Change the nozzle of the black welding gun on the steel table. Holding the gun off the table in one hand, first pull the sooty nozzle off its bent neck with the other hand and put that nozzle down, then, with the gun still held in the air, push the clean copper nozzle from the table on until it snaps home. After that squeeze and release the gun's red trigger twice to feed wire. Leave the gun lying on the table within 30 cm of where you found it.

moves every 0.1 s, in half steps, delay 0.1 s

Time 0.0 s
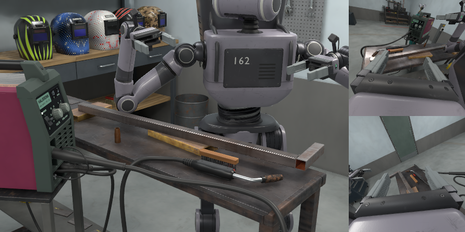C518 R486556617554514417416516448094e448620672 L597578609410520461460502592094e693612665

hold
R500494500 L500494500
R500480500e498480500 L500480500e500482498
R500464500e500464500 L500464500e500464500
R500452500e500452500 L500452500e500454500
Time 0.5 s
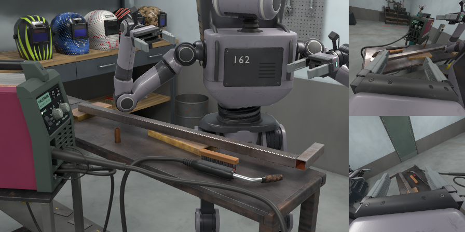C518 R486553617554514417416516448094e447618672 L597575609410520461460502592094e693610664

R500452500e498452500 L500452500e500452498
R500456500e500456500 L500456500e500456500
R500470500e508470501 L500470500e501464506
R500486500
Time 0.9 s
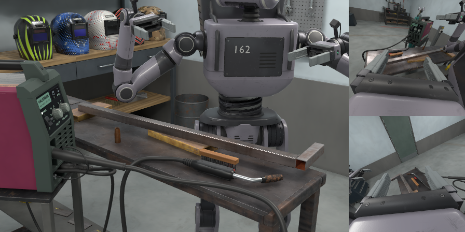C518 R486543617554514417416516448094e447607672 L597565609410520461460502592094e693599664

hold
hold
hold
hold
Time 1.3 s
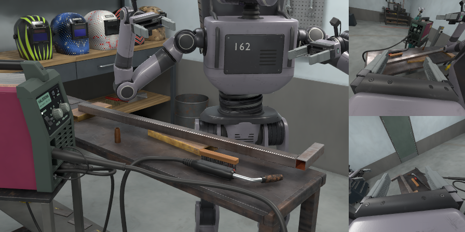C518 R486543617554514417416516448094e448607672 L597565609410520461460502592094e693598665

hold
R496504497
R489514490503500504500
R477530479507500507500e501506522
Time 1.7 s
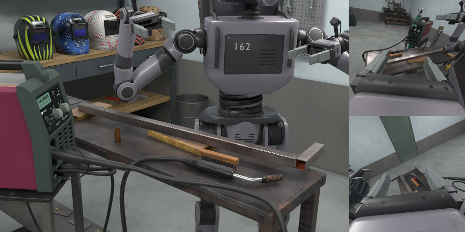C518 R485544617554514417416516448094e448607672 L597565609410520461460502592094e693598665

R464546469509502509500e503508537
R452564463510502513500e506512545
R445582462514502516500e505512551
R436604463518502519500e506508559
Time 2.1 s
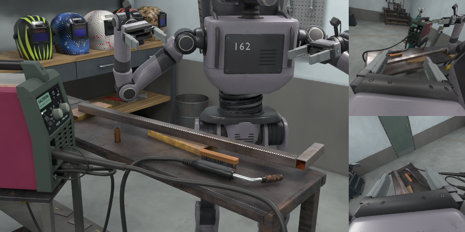C518 R477554610552525418415513449094e449609678 L597565609410520461460502592094e693598665

R431622473521500523500e507504566
R425638484525500526500e507498570
R425646500525498526500e507494572
R427648516525496526500e507490570
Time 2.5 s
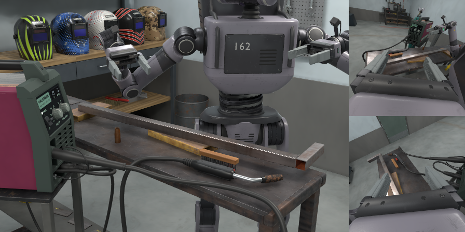C518 R462581605546545424413507451094e450610692 L597565609410520461460502592094e693598665

R431642533525494526500e507484566
R440630544525494524500e506480559
R449610550524494519500e505480551
R459588547520494517500e503482539
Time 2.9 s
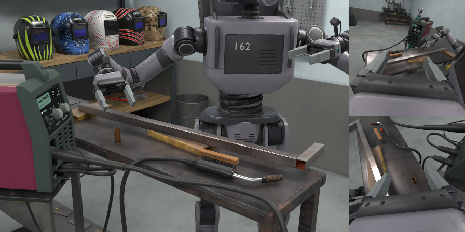C518 R449610612540565435415501448094e452607705 L597565609410520461460502592094e693598665

R471564538515494512500e502486529
R483538524509496507500e502490518
R492514511
hold
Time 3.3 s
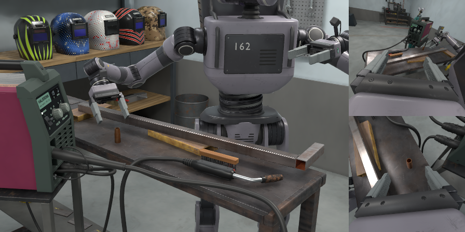C518 R443622619538573443417500445094e453604712 L597565609410520461460502592094e693598665

hold
hold
hold
R507518475500500500460
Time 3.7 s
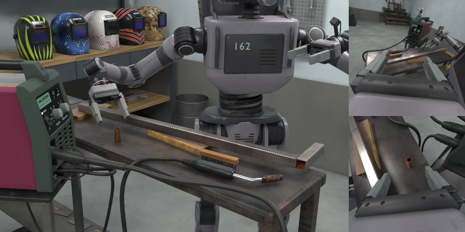C518 R443622619537573443417500445094e453604712 L597565609410520461460502592094e693598665

R515536452500500500460
R517544446500500500460
R520544454
R519538464500502500468
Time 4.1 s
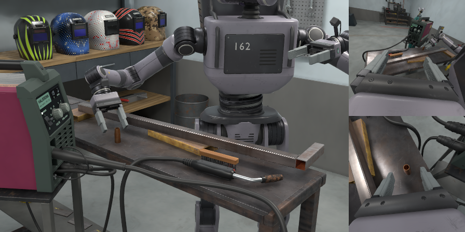C518 R446629610538573443417500445056e451605708 L597565609410520461460502592094e693598665

R515530476
R508516487
hold
hold
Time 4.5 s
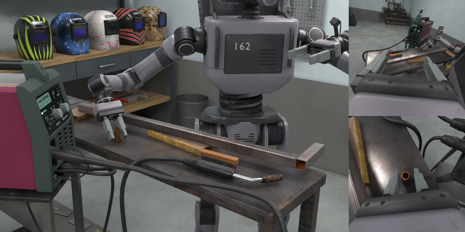C518 R449634606537573443416500445038e451607704 L597565609410520461460502592094e693598665

R500498500498500500462
hold
R500500500500500500500
hold
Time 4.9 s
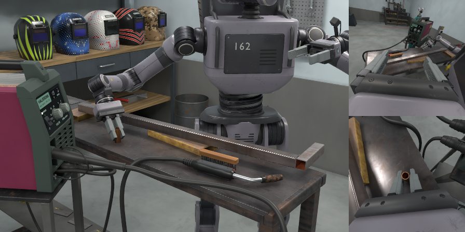C518 R449634606537573443416500445019e451607705 L597565609410520461460502592094e693598665

R500496500
R500474500
R500448500
R500428500
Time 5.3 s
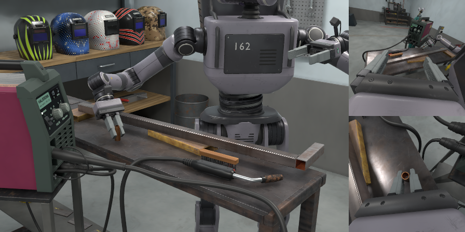C518 R448630606537573443416500445019e451606704 L597565609410520461460502592094e693598665

R500418500
R500414500
R500422500
R500440498
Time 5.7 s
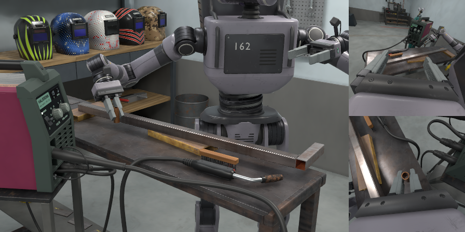C518 R448613606537573443416500445019e447601702 L597565609410520461460502592094e693598665

R500462498
R500482500
R500494500
hold
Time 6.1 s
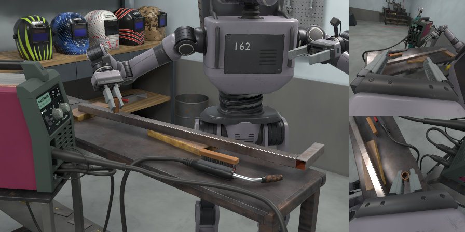C518 R449606606537573443416500445019e444598700 L597565609410520461460502592094e693598665

hold
hold
R502502498
R506504497
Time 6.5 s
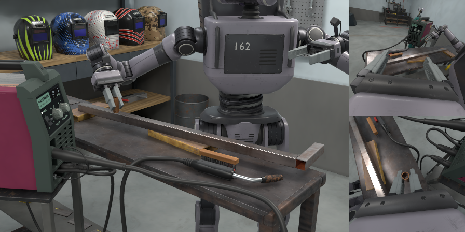C518 R449606606537573443416500445019e444598700 L597565609410520461460502592094e693598665

R513506492e503508494
R520510487e504514488
R527512479e506516485
R535514476e506516483
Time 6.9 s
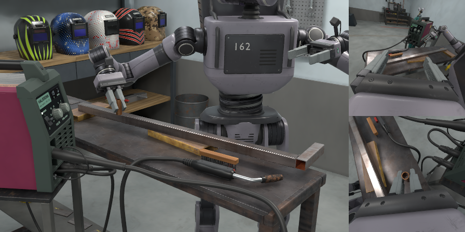C518 R452608603537573443416500445019e444600699 L597565609410520461460502592094e693598665

R544516472e507518479
R553516469e507520475
R559514466e508520469
R565512464e506518467
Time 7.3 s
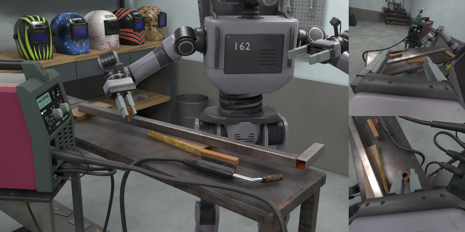C518 R462611597537573443416500445019e446603694 L597565609410520461460502592094e693598665

R571512465e507516463
R577508464498498500500e506514458
R581504464e504510454
R583500469500496500500e505506450
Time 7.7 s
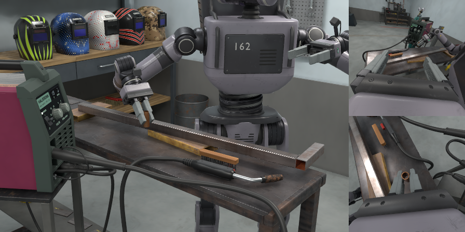C518 R477614589537573443417500445019e447607686 L597565609410520461460502592094e693598665

R587498471500496500500
R588494473
R586492479498496498500
R585490483e508496443
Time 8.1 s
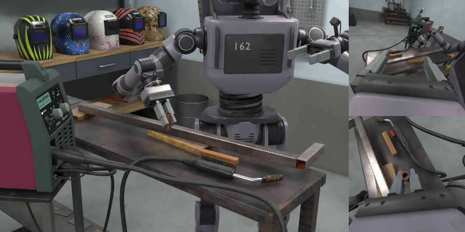C518 R495613583538573444418500443019e448607674 L597565609410520461460502592094e693598665

R586490487500496498500e508490441
R586488491500496500500e510486439
R583486495500496500500e512486439
R581488499500496500500e514484439
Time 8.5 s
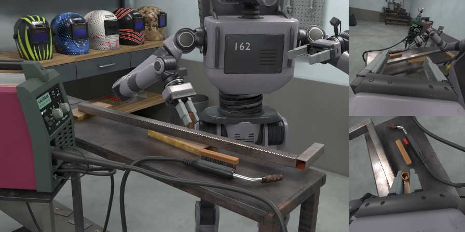C518 R513611581540573445419500441019e449605662 L597565609410520461460502592094e693598665

R578488502500496498500e514480443
R574488506e513476447
R569490509500496500500e513472447
R563492512e510470453
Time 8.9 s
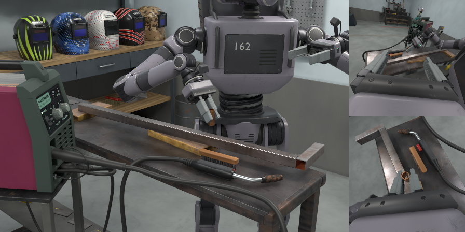C518 R529609581541573446420500439019e452601649 L597565609410520461460502592094e693598665

R554494515e508468459
R546496516e507468465
R538498515498498498500e504466472
R533498512e503468476
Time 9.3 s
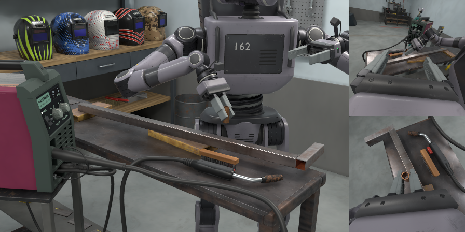C518 R540608584542573446421500438019e455595640 L597565609410520461460502592094e693598665

R526500514e505472478
R522502513e505474480
R515502510e502476486
R511502508e502478488
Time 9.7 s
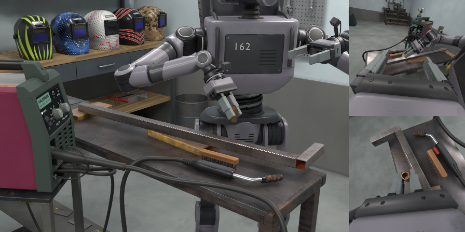C518 R545609587542573446421500438019e455589635 L597565609410520461460502592094e693598665

R507502507e501480492
R505502505e503488494
Re503494496
hold
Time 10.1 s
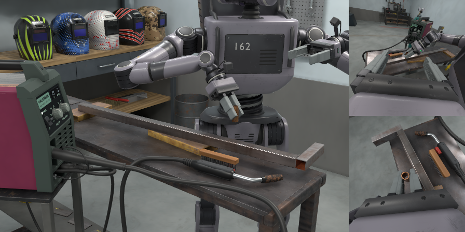C518 R547609588542573446421500438019e455585633 L597565609410520461460502592094e693598665

hold
R500498500
hold
R500502500
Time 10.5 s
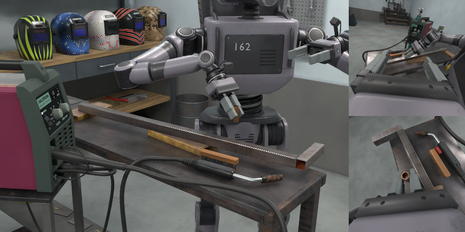C518 R547609588543573446422500438019e455585633 L597565609410520461460502592094e693598665

R499526504
R499558508
R499582510
R499590508
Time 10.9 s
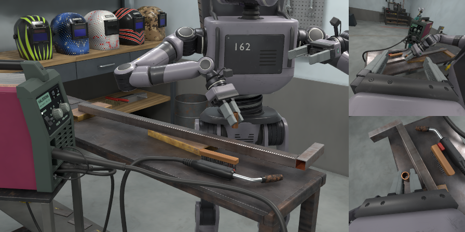C518 R547617589543573446422500438019e455587635 L597565609410520461460502592094e693598665

R499578504
R500558502
R500532500
R500510500
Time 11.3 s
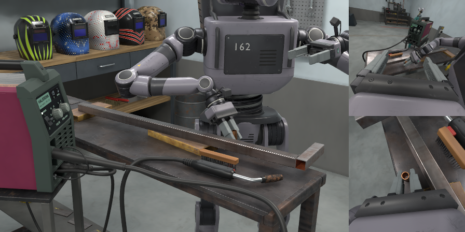C518 R547632590543573446422500438019e454594640 L597565609410520461460502592094e693598665

hold
hold
hold
R500504500
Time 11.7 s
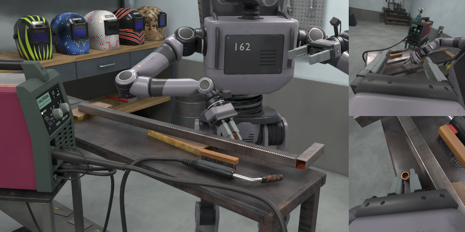C518 R547632590543573446422500438019e454595640 L597565609410520461460502592094e693598665

R500508500
R500512500
R500510500e500494498
R500510500e500494498
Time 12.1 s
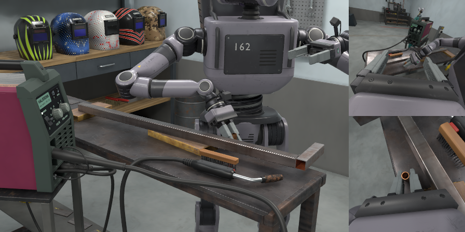C518 R547634590543573446422500438019e454596640 L597565609410520461460502592094e693598665

R498508500
R498510502
R500500500
hold
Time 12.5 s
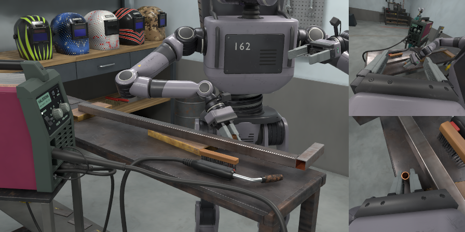C518 R547634590543572446422500438019e454595640 L597565610410519461460502592094e693598665

R500500500
hold
hold
hold
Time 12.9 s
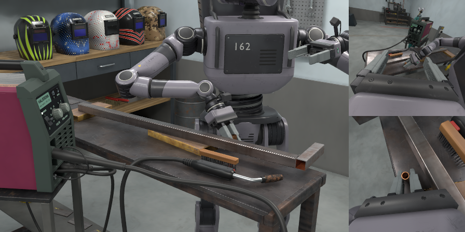C518 R547634590543573446422500438019e454595640 L597565609410520461460502592094e693598665

R500500500500500500518
hold
hold
hold
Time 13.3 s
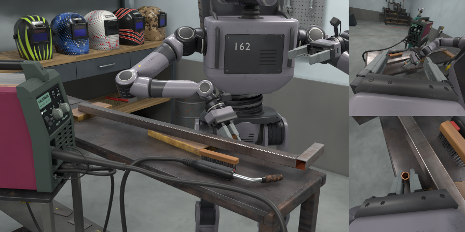C518 R547634590543573446422500438019e454595640 L597565609410520461460502592094e693598665

hold
hold
R495490505
R483464518
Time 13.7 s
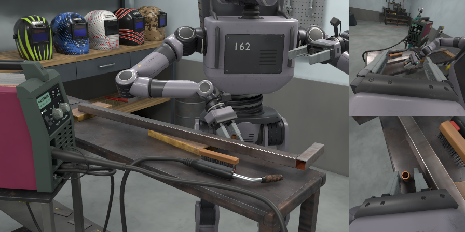C518 R547634590543573446422500438037e454595640 L597565609410520461460502592094e693598665

R475434519
R475410507500498500500
R470410482500494500515
R460432452500488500500
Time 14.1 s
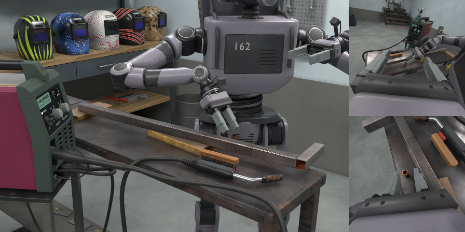C518 R542620592543573447422500437037e450588642 L597565609410519461460502592094e693598665

R449462429498486498500
R443494416497484496500
R439516413496484497500
R437526413496484497500
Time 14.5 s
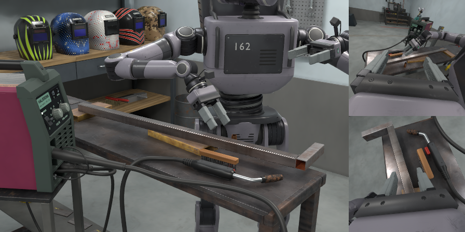C518 R531614577550571450429501429052e445580645 L597565610410519461460502592094e693598665

R439526415496484497500
R439526415496484497500
R446524424496484497500
R459520442498488498500
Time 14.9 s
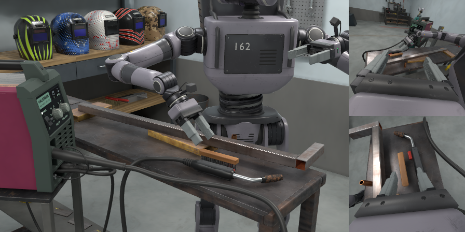C518 R517619559557569455438500422052e445581644 L597565609410520461460502592094e693598665

R475512464498492500500
R488504484498496500500
hold
hold
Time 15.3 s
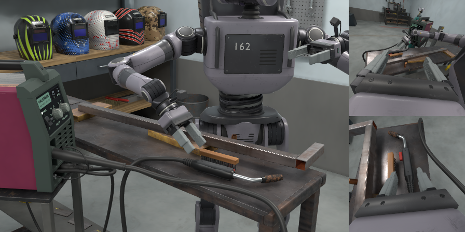C518 R513621553560568457442500419052e448583641 L597565609410520461460502592094e693598665

R513526490500502502497e512504485
R525550479
R536558473
R536552473
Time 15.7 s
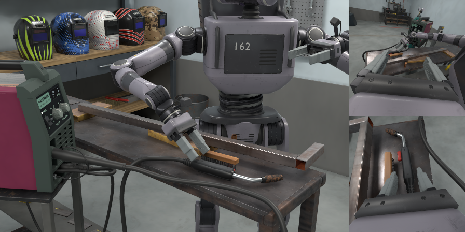C518 R516627550559568457441500419052e451584638 L597565609410520461460502592094e693598665

R531540478
R524528483
R513516490
hold
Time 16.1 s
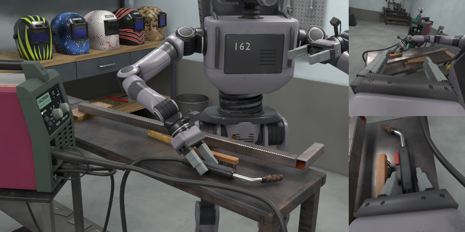C518 R522635545559568457441500419049e457589633 L597565609410520461460502592094e693598665

hold
R500498502500500500460
R500500500500500500460
R500500500500500500460
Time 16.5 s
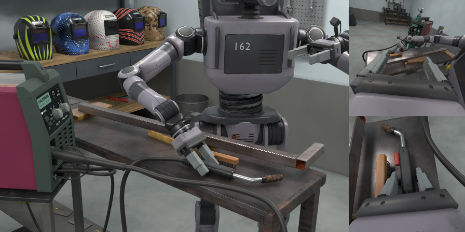C518 R522635545559568457441500419048e458590633 L597565609410520461460502592094e693598665

R500500500502500500464
R500494500 L498500498502498500460
R500466500 L494504485510492503460
R500430500 L490508472517486508460
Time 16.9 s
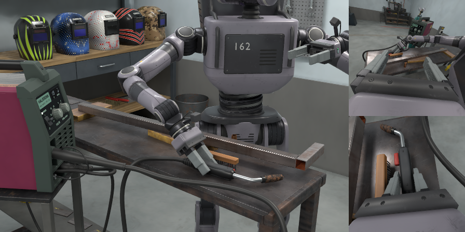C518 R522635545559569458441501419036e458589633 L597565609411520460459500591094e693598665

R501400504505502495500 L485512464523480511500
R500394518513500492500 L483514463526478514486
R502422531524500487500 L481516461526476514500
R503454535530500484500 L481516461526476514500
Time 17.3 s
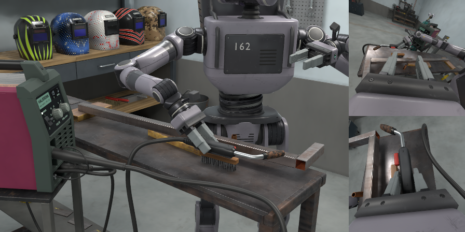C518 R523617548563568462442509419036e455583632 L593568601415521451448481583050e690599660

R505474539535498482500 L481516461529476512500
R505474539533500482500 L483516459529476512500
R505476541534500484500 L483516459529476512500
R507476541535500482500 L483516461528476514500
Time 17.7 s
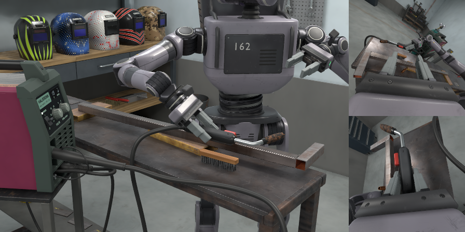C518 R524612556573565479446536424036e454582633 L589571592423524441437461567050e682603652

R505474537535502480500 L483518461528476514500
R505476539537502483500 L483518463529476512500
R505474539537502483500 L481516461529476512500
R507474539537504483500 L481516463526476514500
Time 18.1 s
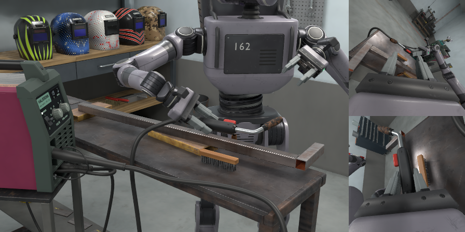C518 R525607564582557495455560434036e454582633 L585575584431531435432443545050e672607644

R507474539539504481500 L483518463526476514500
R507474537539506483500 L485518464529476512500
R506478529532506486500 L485516464529476512500
R505484521523508491500 L482516465526476514500
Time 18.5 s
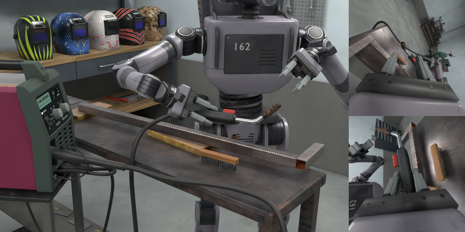C518 R526602571589545509465578448036e454583634 L581578575440539431432429519050e661608638

R506492513517508496500 L482518465526476514500
R505494507 L484516466527478512500
L487512474521482509500
L492508485513488506500
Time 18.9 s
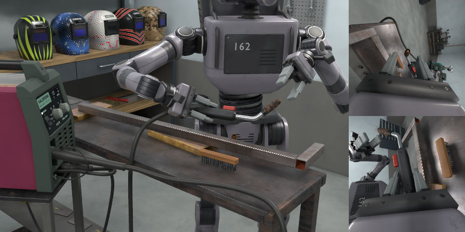C518 R526601573590542512468582453036e454584635 L577582568447548430437422494050e650608633

L497504494506494503500
hold
hold
hold
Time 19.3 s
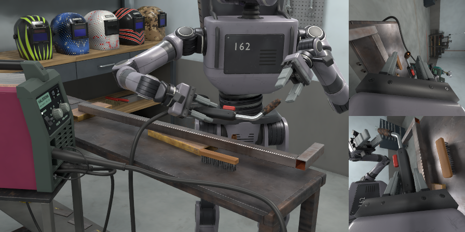C518 R526601573590542512468582453036e454584635 L576583566449550430439422488050e647607632

hold
hold
L503496504
hold
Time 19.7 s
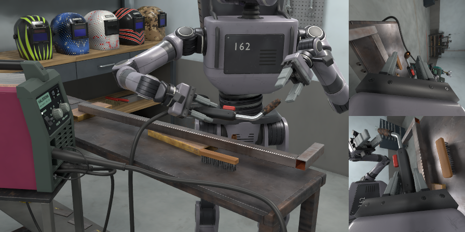C518 R526601573590542512468582453036e454584635 L576583566449550430439422488050e647607632

hold
hold
hold
hold
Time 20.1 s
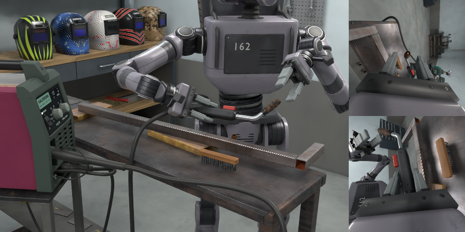C518 R526601573590542512468582453036e454584635 L577582566449550430439422488050e647607632

hold
hold
hold
hold
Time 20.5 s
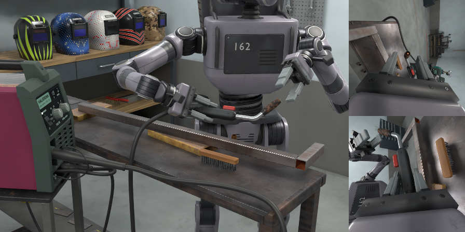C518 R526601573590542512468582453036e454584635 L577582566449550430439422488050e647607632

hold
hold
hold
hold
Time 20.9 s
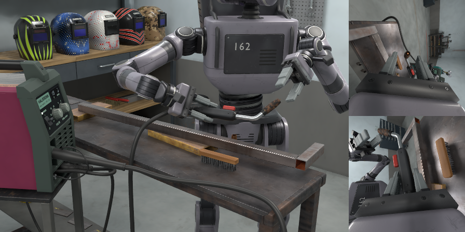C518 R526601573590542512468582453036e454584635 L577582566449550430439422488050e647607632

L496506499490502501494
L488512496480506499500
L485516494470510498500
L483516494466510497500
